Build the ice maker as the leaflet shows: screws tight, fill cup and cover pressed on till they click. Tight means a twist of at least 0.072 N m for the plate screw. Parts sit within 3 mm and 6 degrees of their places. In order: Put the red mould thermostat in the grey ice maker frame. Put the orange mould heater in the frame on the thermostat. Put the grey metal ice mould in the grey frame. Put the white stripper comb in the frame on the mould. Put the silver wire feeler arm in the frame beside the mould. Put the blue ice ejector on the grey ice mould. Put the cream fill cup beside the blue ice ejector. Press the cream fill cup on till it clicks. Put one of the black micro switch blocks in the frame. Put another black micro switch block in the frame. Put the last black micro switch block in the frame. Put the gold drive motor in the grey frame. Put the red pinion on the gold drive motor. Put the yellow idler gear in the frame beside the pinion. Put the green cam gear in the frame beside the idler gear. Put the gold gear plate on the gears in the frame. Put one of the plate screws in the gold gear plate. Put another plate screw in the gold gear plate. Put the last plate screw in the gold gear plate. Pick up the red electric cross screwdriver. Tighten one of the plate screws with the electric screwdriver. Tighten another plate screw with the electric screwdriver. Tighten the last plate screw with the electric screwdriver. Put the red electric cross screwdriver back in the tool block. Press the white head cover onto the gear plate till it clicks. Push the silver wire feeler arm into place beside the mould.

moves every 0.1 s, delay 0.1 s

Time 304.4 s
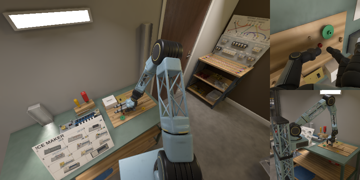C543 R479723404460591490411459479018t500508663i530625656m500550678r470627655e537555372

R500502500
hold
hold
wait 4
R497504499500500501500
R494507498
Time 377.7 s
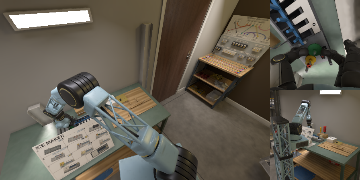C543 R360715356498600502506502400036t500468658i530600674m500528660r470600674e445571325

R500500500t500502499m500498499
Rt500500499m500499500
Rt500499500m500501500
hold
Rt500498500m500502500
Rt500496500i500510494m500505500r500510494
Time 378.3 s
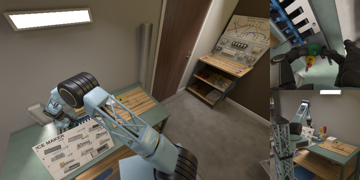C543 R360715356498600502506502400037t500468658i530600674m500528660r470600674e445571325

Ri500516490m500505500r500516490
Ri500516490r500516489
Ri500514490r500515489
Ri500510492r500510492
Rr500507494
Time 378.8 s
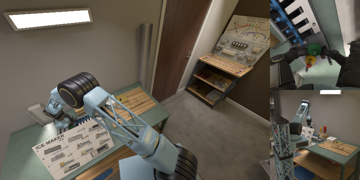C543 R360715356498600502507502400046t500464658i530617663m500534660r470617663e445571325

Ri500504496r500504497
R500497500
R500492500
R501486500
R501483500
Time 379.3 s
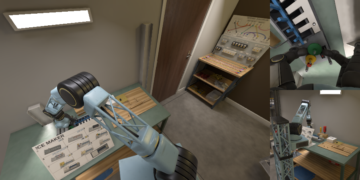C543 R360714356498600502507502400046t500464658i530624657m500534660r470625657e446570325

R501484500e503491495
R500487500
R500491499
R500495500
R500497500
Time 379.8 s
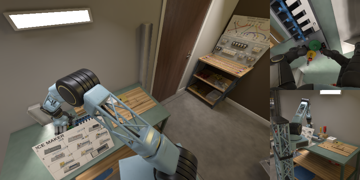C543 R360707356497600502507502400046t500464658i530624657m500534660r470625657e447566324

hold
hold
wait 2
Rt500494507i500496504m500507506r500495504
Rt500479516i500485511m500524516r500485511
Rt500457520i500474518m500544519r500477516
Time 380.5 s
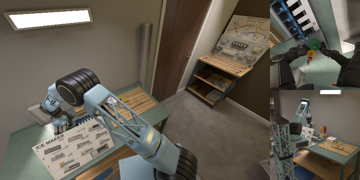C543 R360706356498600502507502400049t500463659i530624657m500535661r470624658e447565324

Rt500456513i500471517m500548511r500472516
Rt500462503r500479512
Ri500488505r500487506
Rm500504499
hold
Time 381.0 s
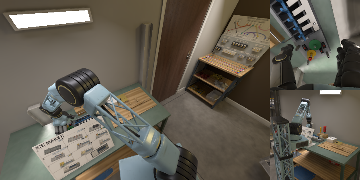C543 R360706356498600502507502400152t500409677i530591677m500590678r470592678e447565324

R501499500t500500499i500497501m500498500r500498500
R502492501t500505500i500494501m500495500r500495500
R504484503500502500500t500508500i500491501m500492500r500492500
R512476512500506500500t500510500i500489500m500490500r500490500
R523474522500512500500t500502500i500501500m500501500r500501500
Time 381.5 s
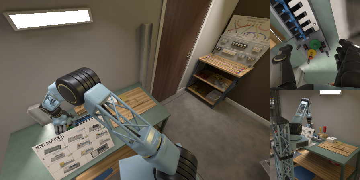C543 R361703356498600502506502400149t500413676i530585679m500585678r470585678e449563323

R536478535499520500500t500503501i500501500m500499500r500499500
R545483543499527500500t500498499i500499499m500498499r500498499
R548490547499532499500t500503500i500496500m500496500r500496500
R547495546499534499500t500503499i500497500m500496500r500496500e515488507
R545498544499535499500t500501500i500501500m500499500r500499500
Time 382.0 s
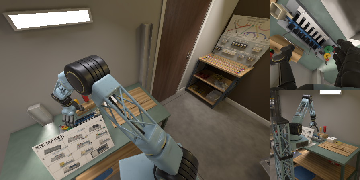C543 R378693373498600502469501405139t500417676i530579678m500579678r470579678e459553327

R543499542500535500500t500503501i500499501m500498501r500498501
R543500540500535500500t500500499i500498500m500499500r500499500
R541500539500535500500t500501500i500500499
R540500538499535500500t500503501i500499500m500498500r500498500
R539500538499534500500t500501500i500500499m500501500r500500499
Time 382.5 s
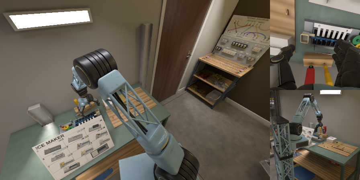C543 R402693396499600501416500446134t500420676i530578678m500577678r470577678e466550333

R539500538499534500500t500502500i500499500m500499500r500499500e505503509
R539500537500535500500t500504500i500497500m500498500r500499500
R539501537500535500500t500499499i500499500m500501500r500501500
R540501538500535500500m500501500r500501500
R541502540500534500500i500501500
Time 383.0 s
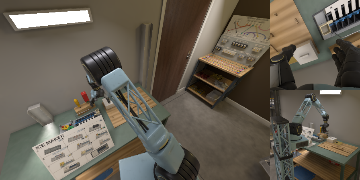C543 R420693414499600501400499499129t500423677i530577678m500576678r470576678e469551337

R542503541500534500500
R544506542500534500500
R546509544500535500500e505516521
R546513545500533501500e505520524
R545518544500530501500
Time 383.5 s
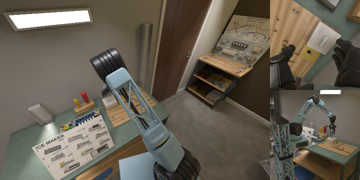C543 R444697437500600500422500562133t500420676i530578678m500577678r470577678e473559349

R540523538501524500500
R533527531501518500500
R521528520501511500500
R513528512501506500500
R506523505501503500500
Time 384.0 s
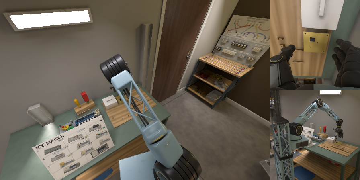C543 R460708452499600500447499585133t500420676i530578678m500577678r470577678e476570360

R502517502
R501511501
R501507500
hold
hold
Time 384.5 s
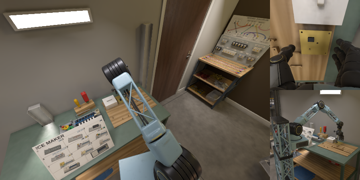C543 R461716454499600501449499586133t500420676i530578678m500577678r470577678e476575363

hold
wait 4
R500505500
R499511500
R499516500
R499516500
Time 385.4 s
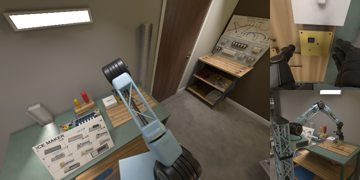C543 R461719454499600501449499586133t500420676i530578678m500577678r470577678e475577364

R499514500e496511503
R500510500
R500507499
R501504499
hold
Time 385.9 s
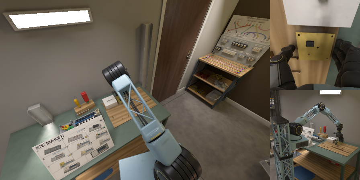C543 R461724454499600501449499586133t500420676i530578678m500577678r470577678e474580365

R500501500
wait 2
Rt500503500i500499500m500499500r500499500
Rt500506500i500495500m500496500r500495500
Rt500510500i500492500m500492500r500492500
Rt500510500i500490500m500490500r500490500
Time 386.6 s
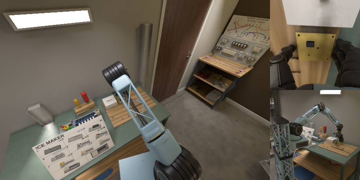C543 R461725453499600501449499586128t500423676i530575678m500575678r470574678e474581365

Rt500505501i500498500m500499500r500498500
Rt500512502i500495501m500496501r500495501
Rt500522503i500491502m500492502r500491502
Rt500524502i500489502m500489502r500488502
Rt500526500i500486501m500487501r500486501
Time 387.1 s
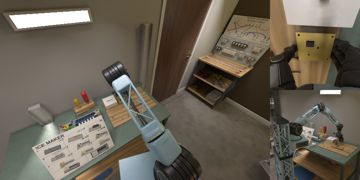C543 R461725454499600501449499586115t500430677i530569679m500569679r470569679e474581365

hold
Rm500487500r500485500
hold
Rr500486501
hold
R500497500
R500490500
R499478499
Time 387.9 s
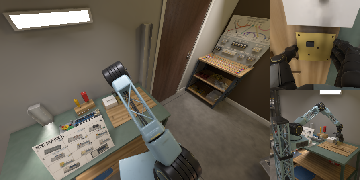C543 R461725453499600501449499586114t500431677i530568679m500568678r470568678e474580365

R497465496
R491455487500499500500
R483451475
R474456463e488463463
R468465454e484467459
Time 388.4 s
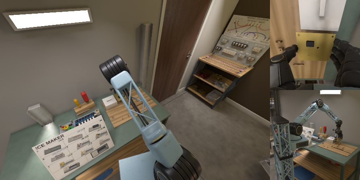C543 R456705447499600501448498585114t500431677i530568679m500568678r470568678e473563353

R465477449e483473460
R465486450e484479463
R470493456e486485470
R476497466499499500500e489491478
R483498476
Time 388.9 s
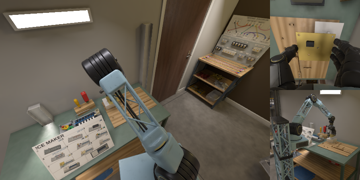C543 R441696425499600502448498585114t500431677i530568679m500568678r470568678e467553338

R488499483
R487499482
R482500476
R473500467
R463499460500499500500
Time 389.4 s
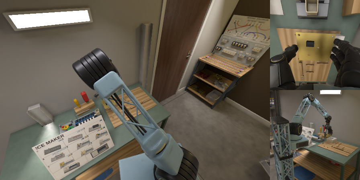C543 R432696412499600501447499585114t500431677i530568679m500568678r470568678e463550328

R455499456
R451499454e478502467
R448500455
R446500457500499500500
R445499460
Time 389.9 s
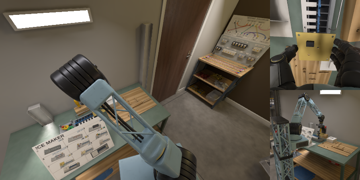C543 R411696392499600501447499585114t500431677i530568679m500568678r470568678e455551315

R444499462500499500500
R443499463499499500500e477516475
R441500464e477519476
R441500466
R443501468500499501500
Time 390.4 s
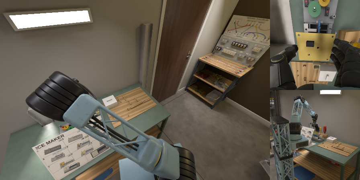C543 R379696371500600500446500584114t500431677i530568679m500568678r470568678e442560300

R448503472
R454506475
R463509480
R473513485
R483515491
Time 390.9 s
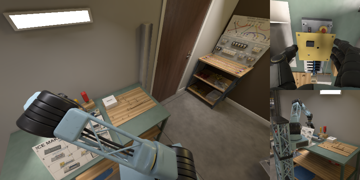C543 R357698359500600500445500583114t500431677i530568679m500568678r470568678e435570296

R492514496
R497511499e495509497
R500507501e497506497
R500504500e498504498
Re500500500
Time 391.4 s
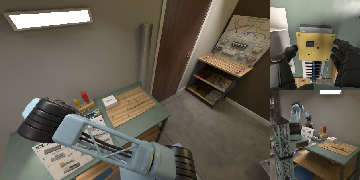C543 R352705357499600500445499583114t500431677i530568679m500568678r470568678e431576295

hold
R501499500
hold
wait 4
R500501500t500524500m500486501
R500503500
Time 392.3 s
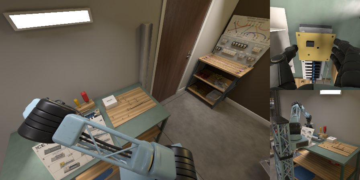C543 R352705357499600500445499583114t500431677i530568679m500568678r470568678e431576295

R500504501
hold
R501501500
R501502500
R501504500
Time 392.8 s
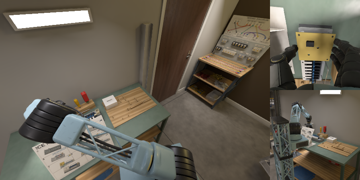C543 R352707357499600500445499583114t500431677i530568679m500568679r470568678e430577296

R500504500
R500503500
R500503500
hold
R501502500
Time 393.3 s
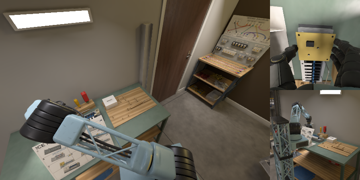C543 R352709357499600500445499583114t500431677i530568679m500568679r470568678e430578296

hold
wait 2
Rt500512501i500493501m500493501r500493501
Rt500501500i500500501m500500501r500500501
Rt500499500i500501500m500501500r500501500
hold
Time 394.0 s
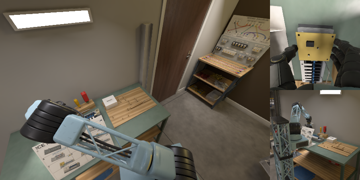C543 R352709357499600500445499583116t500430676i530569679m500569679r470569679e430579296

Rt500499500i500501500m500501500r500501500
R500500500t500499500
Rt500495500i500505500m500505500r500505500
Rt500493500i500505500m500505500r500505500
Rr500504500
Rt500497499i500501499
Ri500500499m500500499
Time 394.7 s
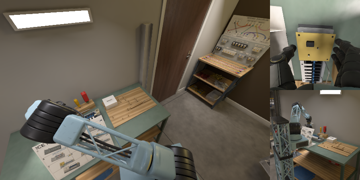C543 R352709357499600500445499583129t500423676i530575679m500575679r470575679e430579296

hold
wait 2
R500497500
R500492500r500500499
R501487500
R501484500
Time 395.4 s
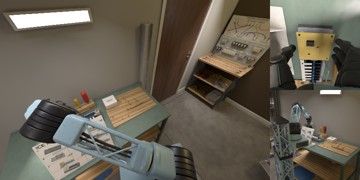C543 R352708357499600500445499583129t500422676i530575678m500575678r470575678e430578296

R500485500
R500488500
R500492500
R500494500
hold
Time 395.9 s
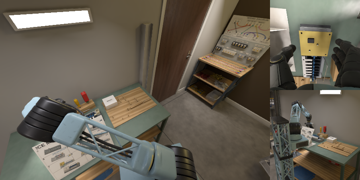C543 R352702357499600500445499583129t500422676i530575678m500575678r470575678e432574295

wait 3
Ri500503500m500501500r500503500
Rt500495501i500511498m500505501r500510498
Rt500491502i500531491m500511501r500531491
Rt500488501i500541484m500513500r500542483
Rt500493501i500533484m500510500r500534484
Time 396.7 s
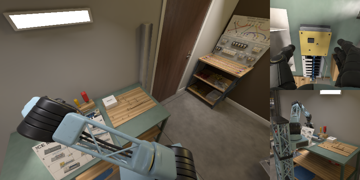C543 R351701357499600500445499583144t500416677i530594674m500583679r470594674e432574295

Rt500493499i500519489r500518489
Rt500496499i500510492r500508494
Ri500506495r500506496
hold
R502496500t500503500m500496500r500502498
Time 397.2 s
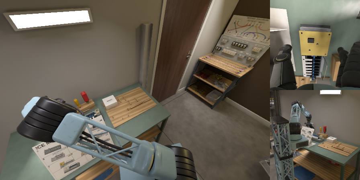C543 R351701357499600500445499583152t500408676i530622660m500591678r470623659e432574295

R503489501t500507500m500493500
R511483505t500510500m500490500
R524481512t500511499m500490499
R540484520500499500500t500510499m500490499
R552488526t500508499m500490499
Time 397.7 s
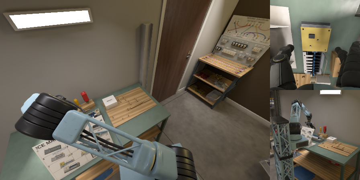C543 R358695360499600501445499583135t500419676i530620661m500578679r470624657e437565296

R559493530500499499500t500507500m500490500e522472513
R562497531500499499500t500506500m500490500e522475515
R562499532500498499500t500507500m500489500e522478518
R563500531t500507500m500488500e523479520
R563500531500498499500t500508500m500488500e523482521
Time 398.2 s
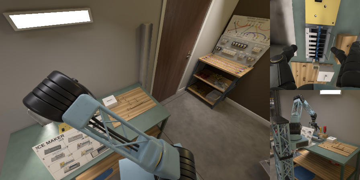C543 R385693374499600501443499582113t500428676i530620661m500564678r470625657e447554303

R562500531t500508500m500488500e524483522
R562499532500498499500t500509500m500488498e524485523
R563499532t500509500m500488493e524487523
R563500531500498500500t500509500m500489488e525489524
R562500531500498500500t500509500m500489485e525490524
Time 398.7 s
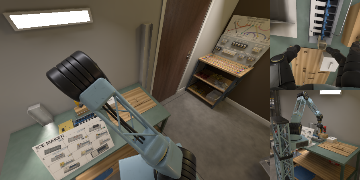C543 R419693391499600501440499580080t500440676i530620661m500543674r470625657e462544317

R562499532500498499500t500509500m500490489
R562499531500498499500t500509497m500490493
R562500531500498499500t500510492m500490498
R562500531500498500500t500511487m500491499
R562501531499498499500t500511484m500490500e525498525
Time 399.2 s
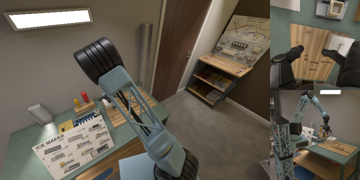C543 R451692407499600500437499577050t500454672i530620661m500527660r470625657e476540330

R562501532500498499500t500511488e524500525
R562502531t500509493m500495500e525502525
R563504531500499500500t500508498m500495500e528503527
R563506531500498500500t500506500e528506528
R562508531500498500500t500505501
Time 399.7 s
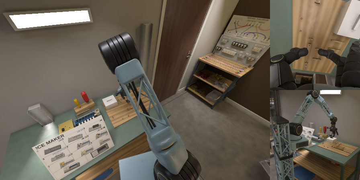C543 R482694422499600500434500575025t500469657i530620661m500518660r470625657e490541344

R561510530t500507501
R561513530500499499500
R558518529500498499500t500506500
R555525528t500505500e526522533
R548529525501499500500t500505500e523524531
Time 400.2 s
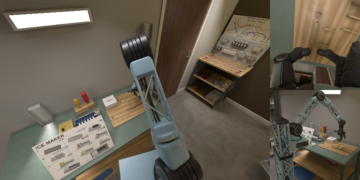C543 R510699436500600499432501573016t500476658i530620661m500516660r470625657e502546357

R539532519t500501499m500498499e519525528
R526532512t500504497i500502498m500492496r500497503
R516530507t500502500i500504496m500501500r500501500
R508526503i500503497m500502501
R503520502t500501501i500503497r500501499
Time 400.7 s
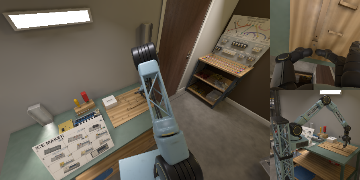C543 R527715444500600499432500573007t500481657i530619662m500512658r470624658e511558370

R500514500
R500508500i500503497
R500504499i500503497
R500501500i500503497
Ri500504496
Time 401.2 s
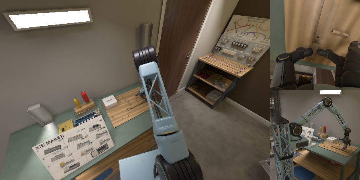C543 R528722445500600500432500573010t500482658i530616664m500516660r470624657e512563373

hold
Ri500506495
hold
hold
Ri500505496
Ri500505496
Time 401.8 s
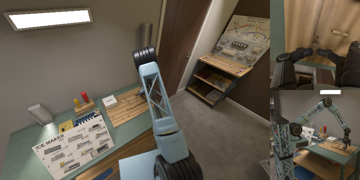C543 R528722445500600500432500573010t500482658i530618663m500516660r470625657e512563373

Ri500505496
Ri500505496
hold
hold
R500504500
R500507500i500502498
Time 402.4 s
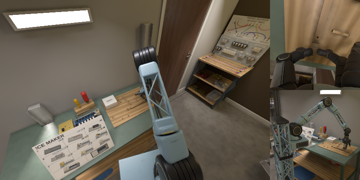C543 R528722445500600500432500573010t500482658i530623659m500516660r470625657e512563374

R501509500
R501507500500499500500
R500505499i500503497
R499503500
hold
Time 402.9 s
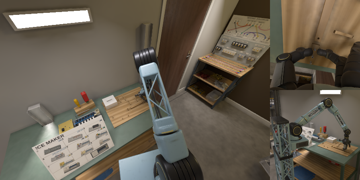C543 R528726445500600500431500572010t500482658i530623659m500516660r470625657e513565375

R500500500
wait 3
Rt500504500i500502498m500497500
Rt500505500m500495500
Rt500505500
Rt500504500m500495500
Rt500504500m500495500
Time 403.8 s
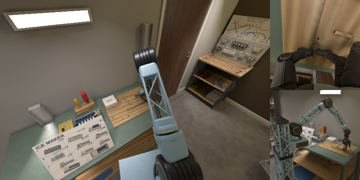C543 R528726445500600500431500572002t500486658i530622660m500511660r470625657e513565375

Rt500499499m500499499
Rt500501498i500500499m500496497r500495504
Ri500497502r500493506
Rt500503499i500496503m500496498r500493506
Ri500497502r500492506
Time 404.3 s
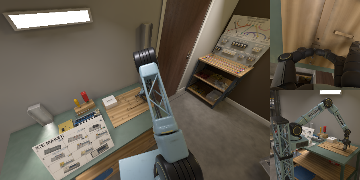C543 R528726445500600500431500572001t500486658i530618663m500510660r470621660e513565375

Rr500492506
Rt500503498i500502499r500492506
Rr500492505
R500499500
R500493500
